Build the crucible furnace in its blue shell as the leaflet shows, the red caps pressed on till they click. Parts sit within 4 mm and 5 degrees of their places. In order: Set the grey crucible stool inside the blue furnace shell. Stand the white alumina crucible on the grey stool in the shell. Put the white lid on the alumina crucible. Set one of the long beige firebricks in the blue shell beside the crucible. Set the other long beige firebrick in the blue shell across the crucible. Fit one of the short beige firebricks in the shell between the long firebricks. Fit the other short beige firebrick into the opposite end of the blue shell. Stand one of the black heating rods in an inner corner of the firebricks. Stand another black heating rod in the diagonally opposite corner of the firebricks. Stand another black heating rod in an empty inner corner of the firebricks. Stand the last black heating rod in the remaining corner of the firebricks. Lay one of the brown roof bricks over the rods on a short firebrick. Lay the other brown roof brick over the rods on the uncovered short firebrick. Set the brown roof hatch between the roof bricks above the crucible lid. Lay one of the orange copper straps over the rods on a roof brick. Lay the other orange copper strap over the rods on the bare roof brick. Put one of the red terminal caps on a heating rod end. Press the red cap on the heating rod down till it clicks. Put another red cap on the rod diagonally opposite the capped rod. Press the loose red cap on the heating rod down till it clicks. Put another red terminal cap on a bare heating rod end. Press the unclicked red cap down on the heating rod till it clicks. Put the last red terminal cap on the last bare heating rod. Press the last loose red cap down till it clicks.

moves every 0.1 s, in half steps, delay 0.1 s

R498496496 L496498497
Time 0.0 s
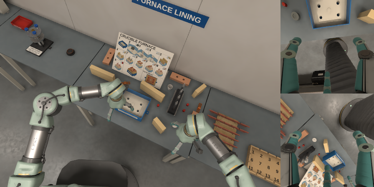C563 R566715295500600500400500504142t500418647i571541647m429541647e588639230 L484729339500600500600500496142t500582647i571459647m429459647e417667315

B503498499
B511492495
R498498501 B522484490
B533476485
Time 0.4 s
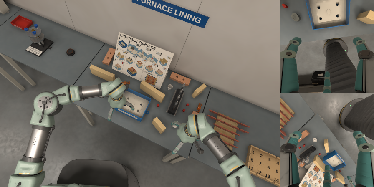C563 R568714295500600500400500505142t500418647i571541647m429541647e589639230 L486729340500600500600500495142t500582647i571459647m429459647e419667316

B542470481
R507504505 B548466478
B551463476
B550463477
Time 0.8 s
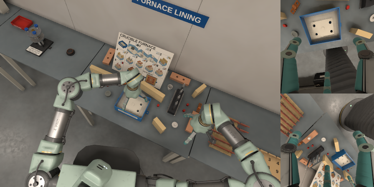C563 R587715308500600500401500511142t500418647i571541647m429541647e602639240 L507730356500600500599500489142t500582647i571459647m429459647e437668333

L496492491 B548465478
B542469480
B535475483
B525482488
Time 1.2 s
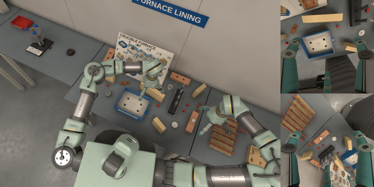C563 R607715317500600500401500517142t500418647i571541647m429541647e619639248 L531730371500600500599500483142t500582647i571459647m429459647e459667354

B514490494
hold
hold
hold
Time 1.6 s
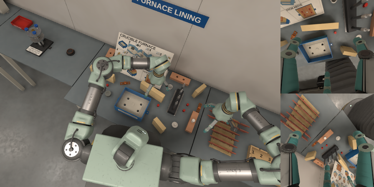C563 R612715320500600500402500518142t500418647i571541647m429541647e625639251 L537729375500600500598500482142t500582647i571459647m429459647e467667360

hold
hold
hold
hold
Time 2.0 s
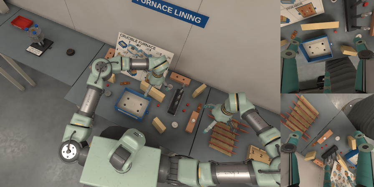C563 R612715319500600500402500518142t500418647i571541647m429541647e625639252 L537729374500600500598500482142t500582647i571459647m429459647e468667360

hold
hold
hold
hold
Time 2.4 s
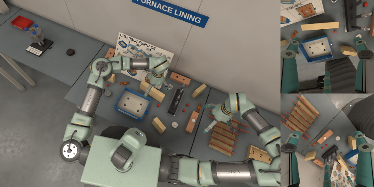C563 R612715319500600500402500518142t500418647i571541647m429541647e625639252 L537729374500600500598500482142t500582647i571459647m429459647e467667360

hold
L479498503t500496500i496502500m504502500
L456500505500498500500t500488500i489506500m511506500
L424510512500496500500t500488500i490506500m510506500
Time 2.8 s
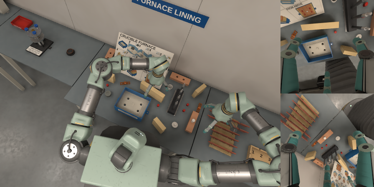C563 R612715319500600500402500518142t500418647i571541647m429541647e625639252 L536729375500600500598500482142t500580647i569460647m431460647e467667360

L399526517500494500500t500490500i491506500m509506500
L384542522500490500500t500494500i491506500m509506500
L376550524500490500500t500495500i490505500m510505500
L376554524500488500500t500495500i490505500m510505500
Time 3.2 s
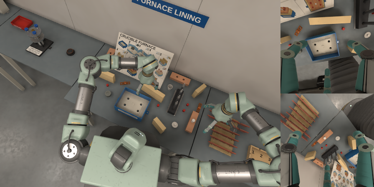C563 R612715319500600500402500518142t500418647i571541647m429541647e625639252 L521734378500600500599500485114t500567647i556468647m444468647e454669363

L375556522500488500500t500494500i490505500m510505500
L375558522500488500500t500493500i490506500m510506500
L375558522500488500500t500492500i490506500m510506500
L375560522500486500500t500491500i490506500m510506500
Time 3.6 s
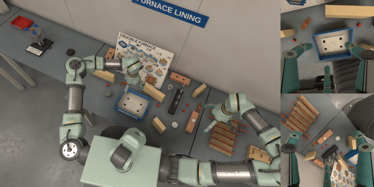C563 R612715319500600500402500518142t500418647i571541647m429541647e625639252 L501743382500600500600500492091t500559647i544474647m456474647e436674365

L375560522500486500500t500491500i490506500m510506500
L378564523500486500500t500491500i491505500m509505500
L380568522500488500500t500491500i495503500m505503500
L386574521500488500500t500488500i497502500m503502500
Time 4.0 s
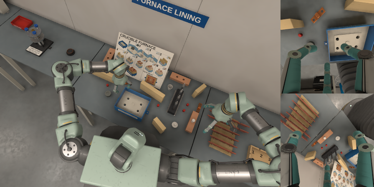C563 R612715319500600500402500518142t500418647i571541647m429541647e625639252 L482753386500600500600500499067t500548647i533481647m467481647e419680362

L390580519500488500500t500499499i498501499m502501499
L404588517500490500500t500488497i483510494m517510494
L420592514501490502500t500496500i499500500m501500500
L444582509t500487498i487507496m513507496
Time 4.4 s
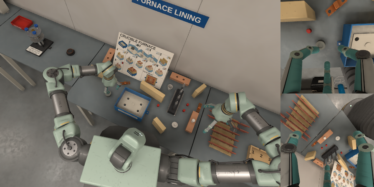C563 R612715319500600500402500518142t500418647i571541647m429541647e625639252 L465766389500600500600500506046t500538645i524486645m476486645e406688358

L467566505t500500501i508496502m492496502
L485540501500498500500
L495520498
hold
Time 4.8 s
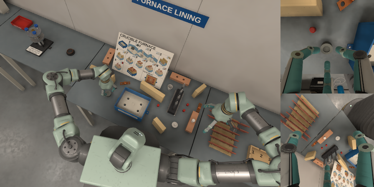C563 R612715319500600500402500518142t500418647i571541647m429541647e625639252 L460777390500600500600500508050t500535646i528484646m472484646e402694357

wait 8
L496496497
hold
hold
L499496498
L499496498
hold
hold
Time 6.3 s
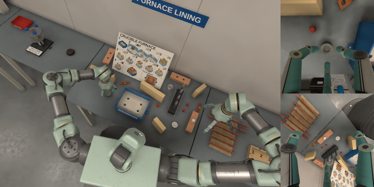C563 R612715319500600500402500518142t500418647i571541647m429541647e625639252 L460777390500600500600500508054t500536646i531483646m469483646e402695357

L496512497502500499500
L495528498
L494544496
L495548498
L496544497
